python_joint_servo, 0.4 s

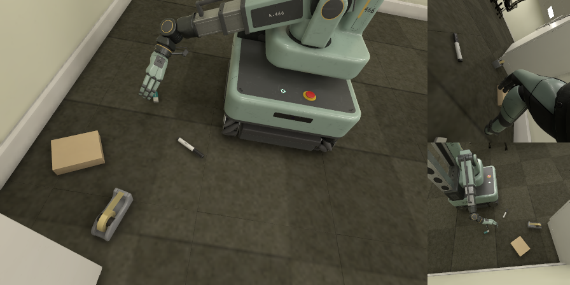R joints 90 66 55 75 58 -60 -132, 190 -545 142, 18 -42 -89, 98 12 14, 86, tips 15 -4 124, 21 97 125, 4 97 125, -12 98 121. Torso joints 17. Camera 874 -290 822, -58 3 -82, -12 99 12
arm.servo_j([1.577, 1.155, 0.055, 0.075, 1.006, -1.055, -2.306])
arm.gripper.move(0.086)
arm.move_thumb(0.015, -0.004, 0.124)
arm.move_index(0.021, 0.097, 0.125)
arm.move_middle(0.004, 0.097, 0.125)
arm.move_ring(-0.012, 0.098, 0.121)
torso.move(0.017)

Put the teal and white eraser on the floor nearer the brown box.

arm.servo_j([1.698, 1.136, 0.089, 0.108, 0.772, -1.304, -2.427])
arm.move_index(0.021, 0.098, 0.125)
arm.move_middle(0.004, 0.098, 0.125)
